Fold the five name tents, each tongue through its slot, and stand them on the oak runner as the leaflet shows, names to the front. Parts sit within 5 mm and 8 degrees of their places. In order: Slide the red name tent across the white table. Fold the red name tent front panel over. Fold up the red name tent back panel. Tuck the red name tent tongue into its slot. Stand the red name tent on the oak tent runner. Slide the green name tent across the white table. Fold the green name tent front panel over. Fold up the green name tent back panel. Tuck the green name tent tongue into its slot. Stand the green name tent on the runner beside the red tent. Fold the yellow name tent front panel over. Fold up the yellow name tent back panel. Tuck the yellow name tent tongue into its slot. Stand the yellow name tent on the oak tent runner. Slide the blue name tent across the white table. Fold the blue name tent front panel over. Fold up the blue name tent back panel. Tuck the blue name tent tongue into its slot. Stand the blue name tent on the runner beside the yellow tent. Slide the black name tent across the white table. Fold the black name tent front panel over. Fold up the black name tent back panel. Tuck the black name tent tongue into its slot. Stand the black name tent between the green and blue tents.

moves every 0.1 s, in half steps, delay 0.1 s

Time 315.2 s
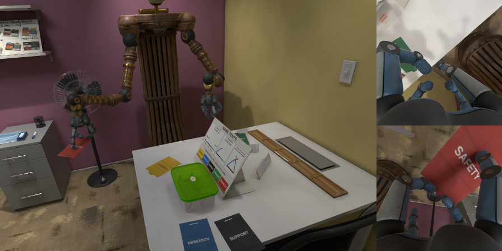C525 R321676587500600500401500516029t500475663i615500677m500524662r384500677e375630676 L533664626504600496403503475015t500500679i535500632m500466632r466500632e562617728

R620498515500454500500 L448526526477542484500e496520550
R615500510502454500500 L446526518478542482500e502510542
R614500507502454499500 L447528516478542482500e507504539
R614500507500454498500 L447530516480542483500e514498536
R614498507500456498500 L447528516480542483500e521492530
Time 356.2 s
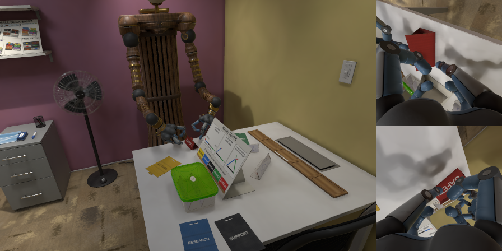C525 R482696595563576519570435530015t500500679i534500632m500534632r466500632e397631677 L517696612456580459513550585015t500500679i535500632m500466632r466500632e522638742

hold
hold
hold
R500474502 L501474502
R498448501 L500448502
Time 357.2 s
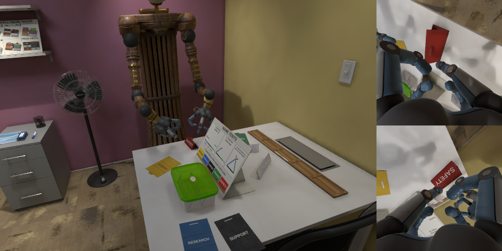C525 R468679591563576518570435530015t500500679i534500632m500534632r466500632e393631678 L512683609472590468498533594015t500500679i535500632m500466632r466500632e522636735

R404456470 L459484482531466483500
R404458470 L461484482533466483500
R412460474 L464484481533464483500
R446474485 L462486480531464483500
R483490496 L465486483529468484500
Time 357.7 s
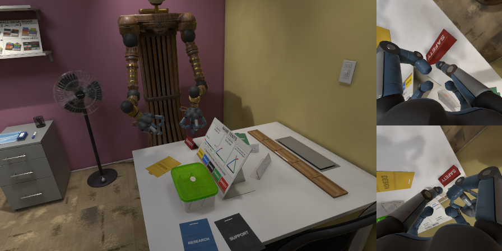C525 R446669584563575518570435530015t500500679i534500632m500534632r466500632e387630674 L501680604496600492468506594015t500500679i535500632m500466632r466500632e526626711

L480488491516480492500
hold
L501498504
hold
hold
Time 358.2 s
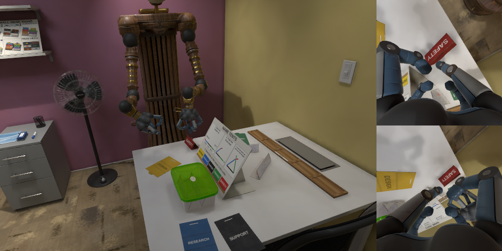C525 R445669584563576519570435530015t500500679i534500632m500534632r466500632e387630674 L499679603500600499460501591015t500500679i535500632m500466632r466500632e524623704

hold
R502500500 L501500502
L503500503
hold
hold
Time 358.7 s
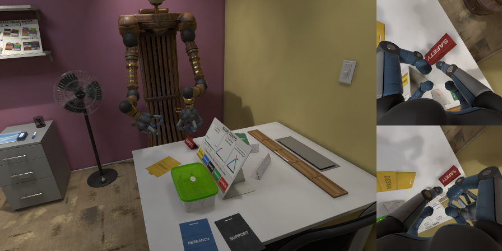C525 R445669584563575519570435530015t500500679i534500632m500534632r466500632e387630673 L499679603500600499460501592015t500500679i535500632m500466632r466500632e524623704

hold
Lt500506503i501500505m500499505r498500505
Lt500532511i511500525m500488525r488500525
Lt500571511i540500544m500460544r460500544
Lt500583501i559500538m500441538r441500538
Lt500572489i555500519m500445519r445500519
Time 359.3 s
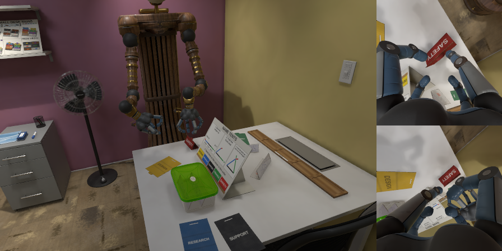C525 R445669584563575519570435530015t500500679i534500632m500534632r466500632e387630673 L499679603500600499460501592122t500569691i572500676m500428677r428500677e525623704

hold
Lt500518493i518501498m500482498r482500498
Lt500506497
Li505500499
hold
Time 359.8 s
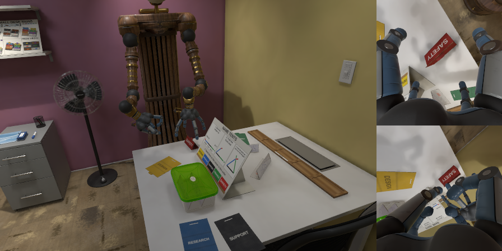C525 R445669584563575519570435530015t500500679i534500632m500534632r466500632e387630673 L499679603500600499460501592195t500610679i609500679m500391679r391500679e525623704

Lt500499500
Rt500495503i502500506m500501505r498500506
Rt500468511i520500529m500512525r480500530
Rt500429511i560500543m500540544r437500543
Rt500417501i597500521m500559538r408500525
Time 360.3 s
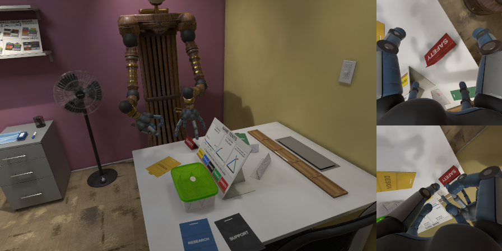C525 R445669584563575519570435530066t500463690i558500665m500549661r442500666e387630673 L499679603500600499460501592195t500609679i610500679m500390679r390500679e525623704

Rt500428489i580500500m500555519r417500495
Ri546500484r456500484
Rt500482493i515500490m500518498r483500489
Ri506500495r491500493
Ri505500496r493500495
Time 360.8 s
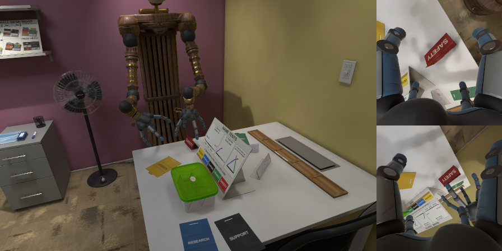C525 R445669584563576519570435530195t500391679i638500665m500608679r358500661e387630673 L499679603500600499460501592195t500609679i610500679m500390679r390500679e525623704

hold
Ri505500495
Rt500509500m500494500 L501504502t500494500i494500500m500506500r506500500
Rt500513500m500488500 L501514502502500500500t500488500i488500500m500511500r512500500
Rt500511500m500488500 L500520502t500488500i488500500m500512500r512500500
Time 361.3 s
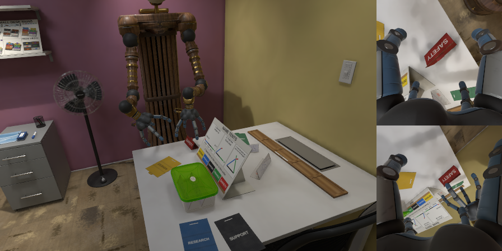C525 R445669584563576519570435530184t500399679i641500662m500602679r354500657e387630673 L499681603500600500460500592186t500603679i603500679m500397679r397500679e524623704

Rt500507500m500488500 L500520500t500492500i488500500m500511500r511500500
Rt500505500m500488500 L501520502500498500500t500495500i488500500m500511500r512500500
Rt500505500m500488500 L501518502t500496500i488500500m500511500r512500500
Rt500506500m500488500 L500516502t500494500i490500500m500511500r511500500
Rt500507500m500488500 L500516502t500492500i495500500m500505500r505500500
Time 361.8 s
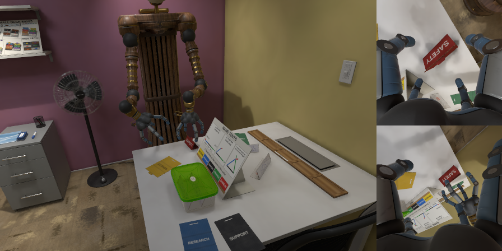C525 R445669584563576519570435530154t500410679i641500662m500583679r354500657e387630673 L499687603500600500459500591156t500591679i584500679m500415679r416500679e523623704

Rt500508500m500488500 L501514502t500491500i497500500m500504500r503500500
Rt500508500m500488500 L501512502t500501500i496500500m500503500r503500500
Rt500508500m500488500 L500510502t500495501i484500500m500516500r516500500
Rt500508500m500488500 L500510502t500498500i499500500m500501500r501500500
Rt500509500m500488500 L501510502t500493500i497500500m500504500r504500500
